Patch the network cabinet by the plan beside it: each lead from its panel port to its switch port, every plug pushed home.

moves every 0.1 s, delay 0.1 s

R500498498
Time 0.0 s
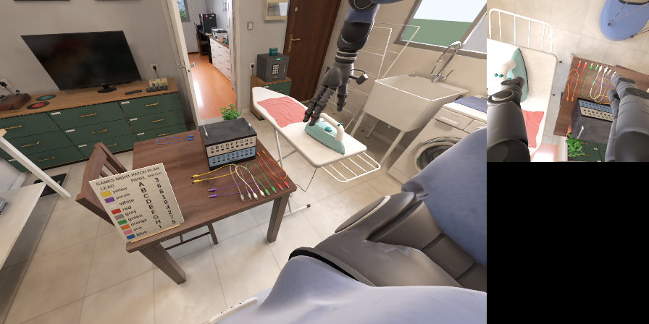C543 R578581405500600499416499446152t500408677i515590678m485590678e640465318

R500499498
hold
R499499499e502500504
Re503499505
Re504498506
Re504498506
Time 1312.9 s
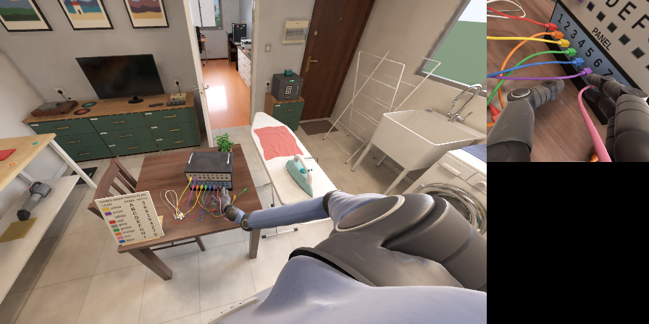C543 R451736420449541575560454566038t500482677i515542676m485544679e596654351

R498500505i500515501m500503499
hold
R500500505
hold
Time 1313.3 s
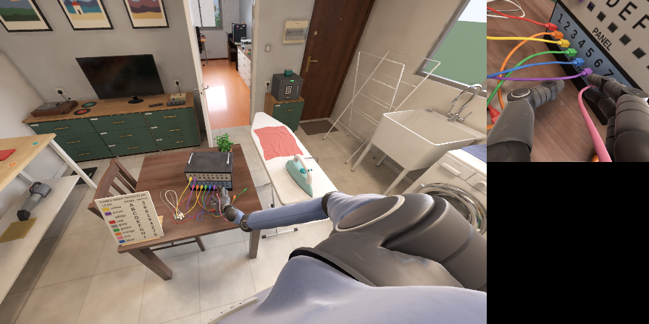C543 R450736420449540576560453565039t500482677i515543676m485545678e595655350

R501499505
R500498505
hold
hold
R498498497
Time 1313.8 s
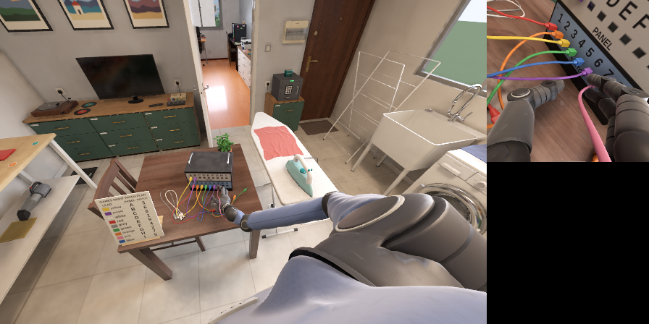C543 R450736420449540576560453565039t500482677i515543676m485545678e595655350

R499497489
R507491487i500502502e511493501
R515486489i500494503e519488503
R519490489i500492501e520489500
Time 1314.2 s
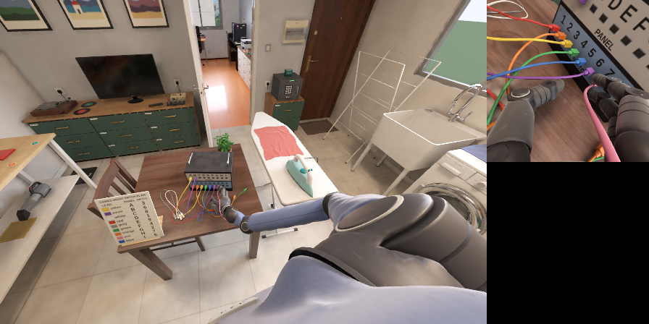C543 R452734416449541576560454565044t500482677i515552678m485546678e599653349

R518499487i500496500e516494496
R512501490e510497497
R505501495
R501499498
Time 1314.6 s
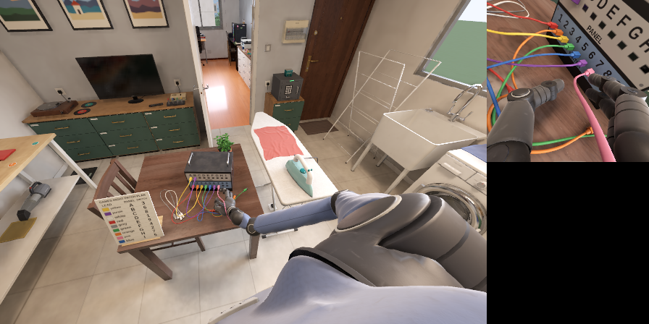C543 R458733412449541575560454566041t500482677i515546678m485546678e603652349

hold
hold
hold
R500496497508494488500
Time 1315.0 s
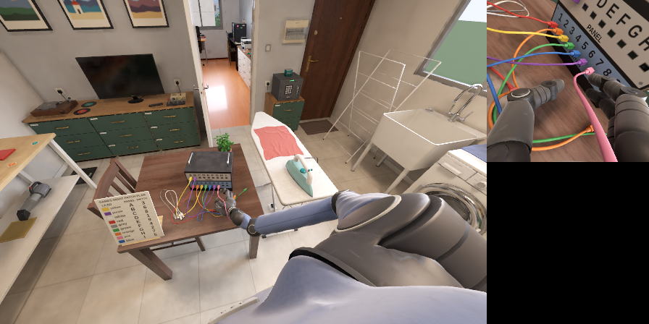C543 R459734412449541575560454566041t500482677i515546678m485546678e604651348

R501494495516487476500
R503493494520484470500e500485516
R506493494520484470500e501484516
R507493494520483470500e502484515
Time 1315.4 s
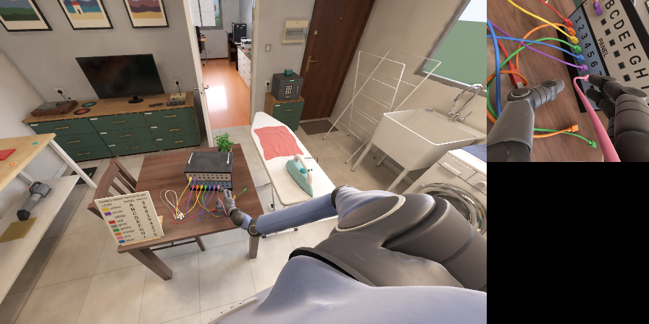C543 R460732410449541575521421558041t500482677i515546678m485546678e603647354

R508494494520483470500e503485513
R509494494520484470500e503486512
R510493494520484471500e504486511
R511494495520484470500e504486511
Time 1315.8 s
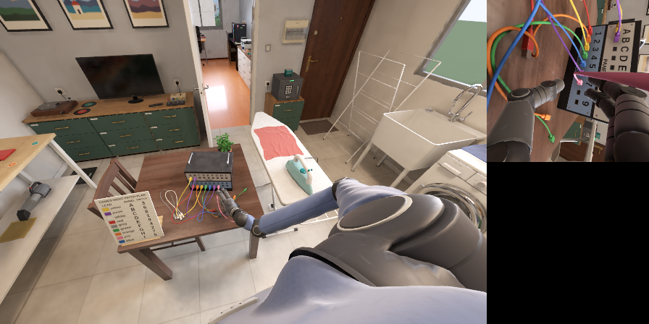C543 R464729408448541575472409531041t500482677i515546678m485546678e605641359

R511495496520484470500e504486510
R510497497520484470500e502487509
R511498498520484470500e502487509
R510499499520484470500e502488509
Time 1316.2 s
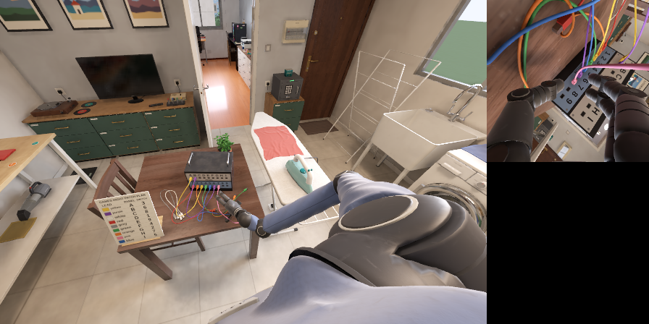C543 R469729407449541575432427494041t500482677i515546678m485546678e605636363

R509499499520484470500e501489509
R508499499520484470500e500490509
R506499498520484471500e499490509
R504498498520484471500e497491508
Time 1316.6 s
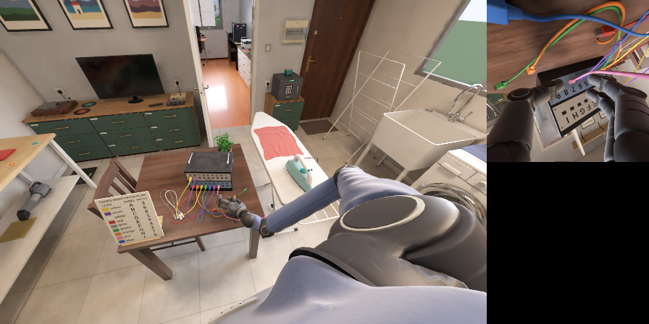C543 R472729407449541575415469459041t500482677i515546678m485546678e605631366

R502498499518485473500e497491508
R501499499512491482500
R500499499505497493500
hold
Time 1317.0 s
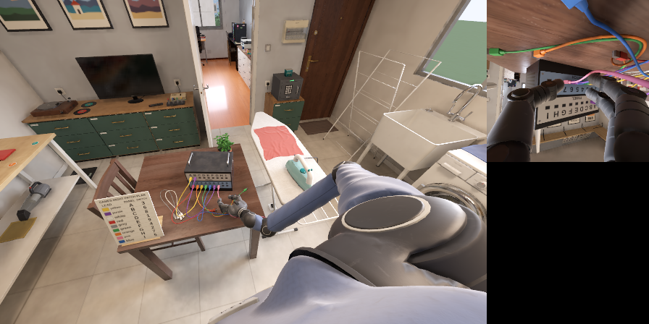C543 R473729407449541575417500444041t500482677i515546678m485546678e604630368

R500498498500500500500
hold
hold
hold
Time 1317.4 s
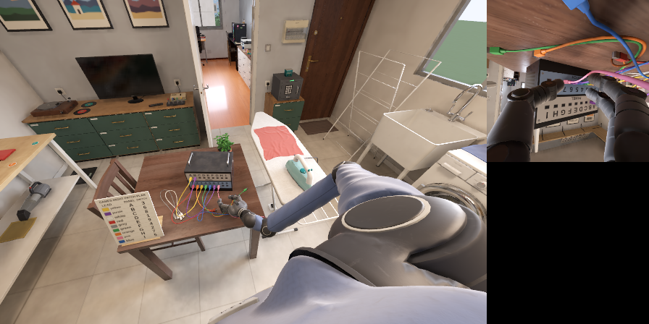C543 R473729407449541575417500444041t500482677i515546678m485546678e604630368

hold
hold
hold
hold
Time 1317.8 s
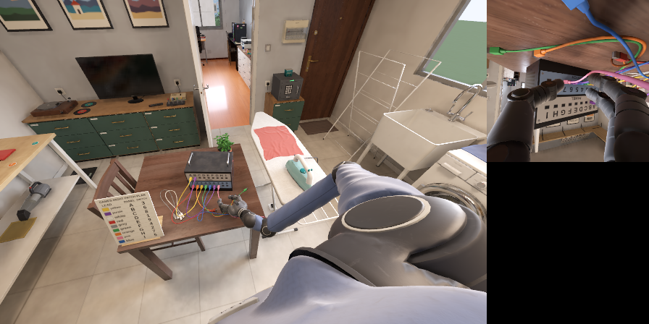C543 R473729407449541575417500444041t500482677i515546678m485546678e604630368

R504485500502498497500
R509472501504497494500
R517465502504497494500
R521468501504496494500e524471504
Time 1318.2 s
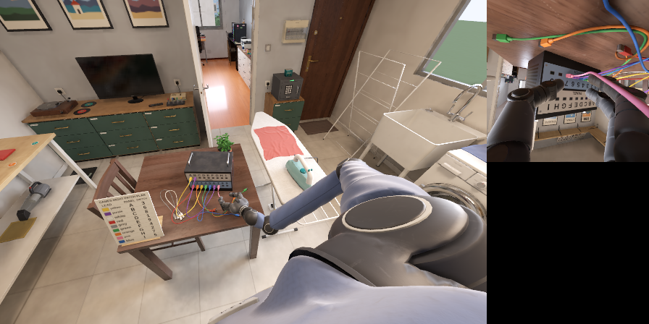C543 R477720407449541575420508441041t500482677i515546678m485546678e610623369

R524480500505496493500
R523492499505496493500
R518498498505497494500
R511498498504497495500
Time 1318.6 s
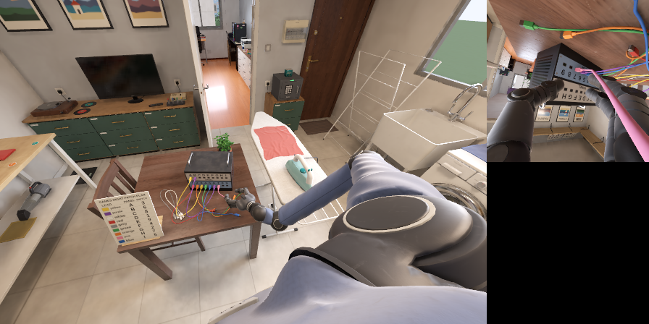C543 R486715408449541575424520438041t500482677i515546678m485546678e617616369

R505499498503498496500
R503499499
hold
R500498499
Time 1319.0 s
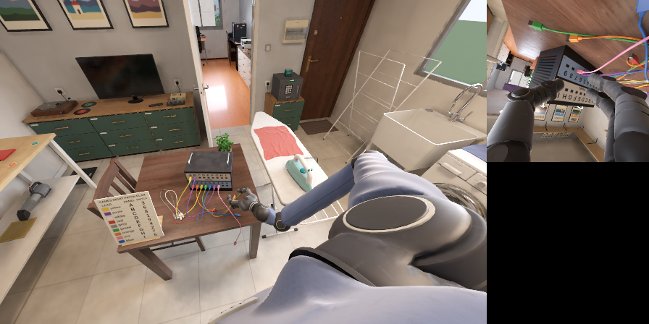C543 R488715408449541575426524437041t500482677i515546678m485546678e618615368

hold
hold
hold
hold
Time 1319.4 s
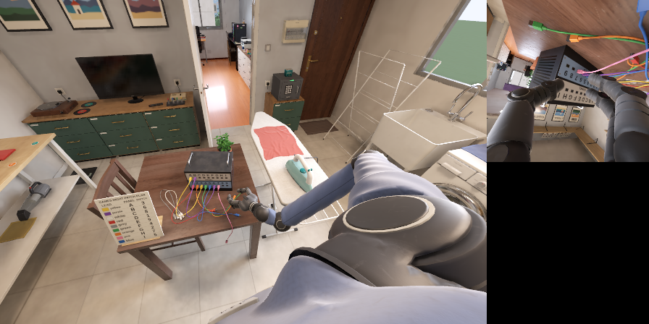C543 R488715408449541575426524437041t500482677i515546678m485546678e618615368

hold
hold
hold
hold
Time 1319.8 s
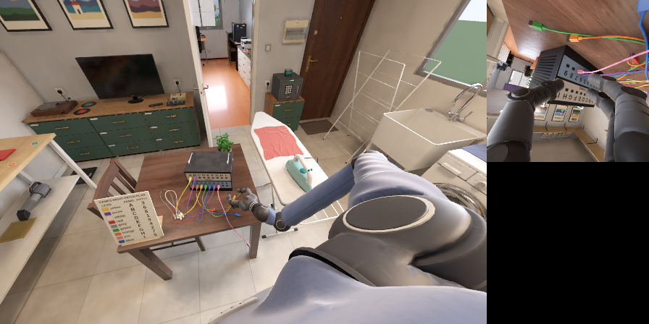C543 R488715408449541575426524437041t500482677i515546678m485546678e618615369

hold
hold
hold
hold
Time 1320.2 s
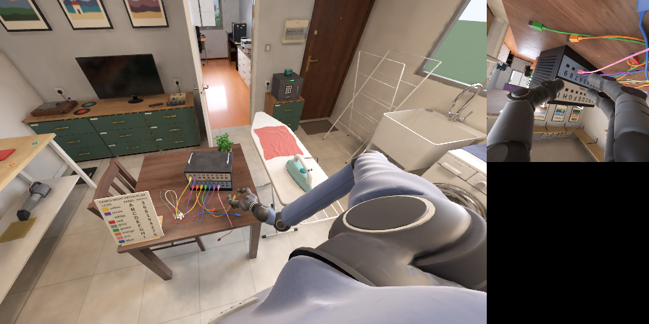C543 R488715408449541575426524437041t500482677i515546678m485546678e618615369

hold
hold
hold
hold
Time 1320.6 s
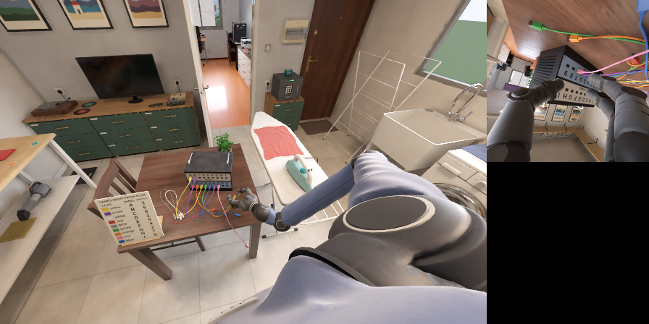C543 R488715408449541575426524437041t500482677i515546678m485546678e618615369

hold
hold
hold
hold
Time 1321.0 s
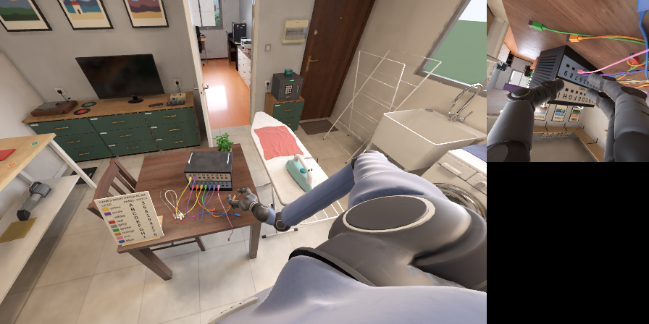C543 R488715408449541575426524437041t500482677i515546678m485546678e618615369

hold
hold
hold
hold
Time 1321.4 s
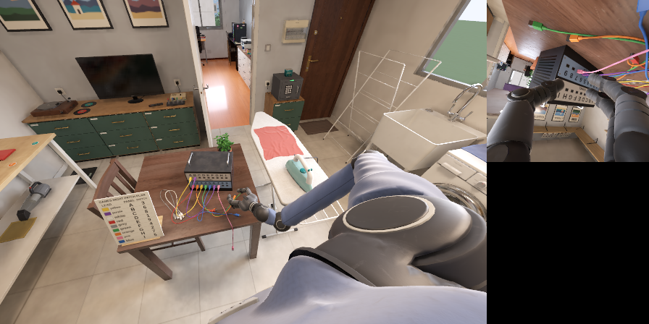C543 R488715408449541575426524437041t500482677i515546678m485546678e618615369

hold
hold
hold
hold
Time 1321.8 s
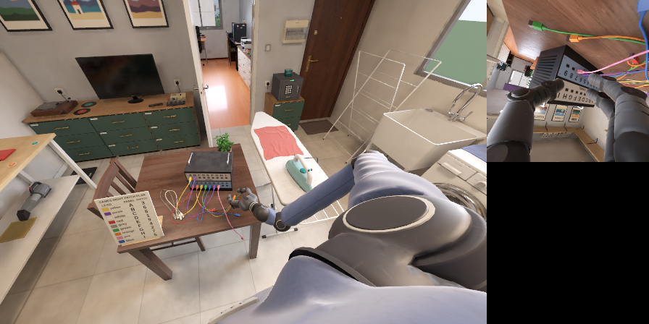C543 R488715408449541575426524437041t500482677i515546678m485546678e618615369

hold
hold
hold
hold
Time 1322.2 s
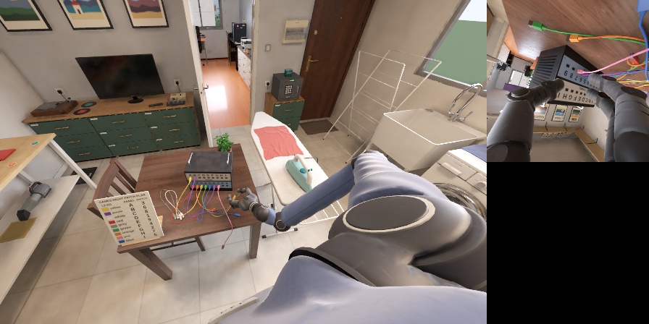C543 R488715408449541575426524437041t500482677i515546678m485546678e618615369

hold
hold
hold
hold
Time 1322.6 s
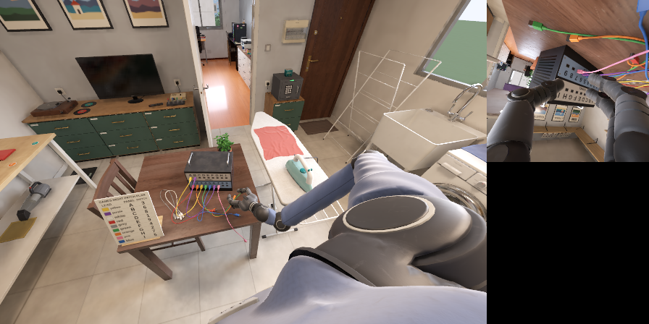C543 R488715408449541575426524437041t500482677i515546678m485546678e618615369

hold
hold
hold
hold
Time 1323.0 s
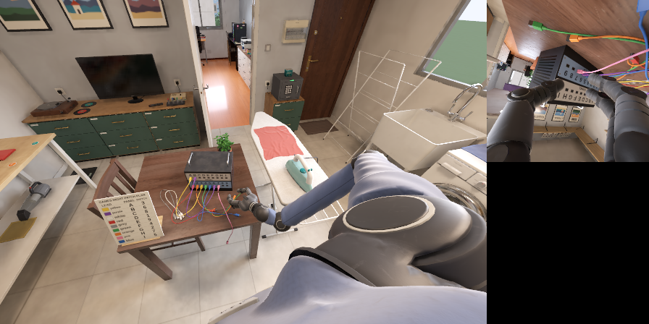C543 R488715408449541575426524437041t500482677i515546678m485546678e618615369

hold
hold
hold
hold
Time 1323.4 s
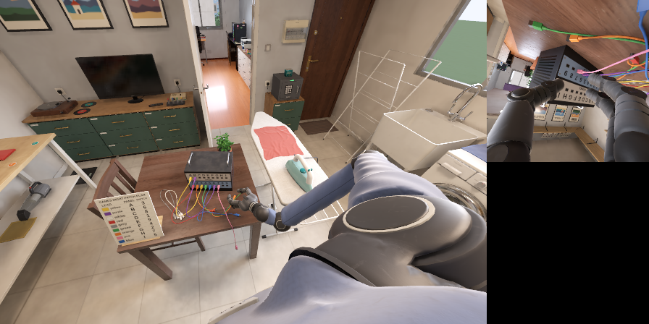C543 R488715408449541575426524437041t500482677i515546678m485546678e618615369

hold
hold
hold
Rt500485500m500486500
